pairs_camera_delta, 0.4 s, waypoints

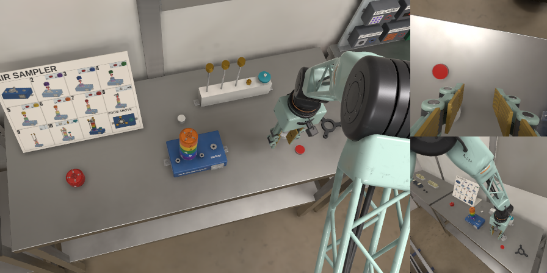R 259 10 1317, -7 42 90, -96 23 -18, 52. Base. Camera 2151, 5 -42 -91

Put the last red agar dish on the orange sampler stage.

position x=+82 y=+17 z=+53 rotation rx=+0.6 ry=+1.6 rz=+1.4 | base forward=+0 left=+0 turn_left=+0.0
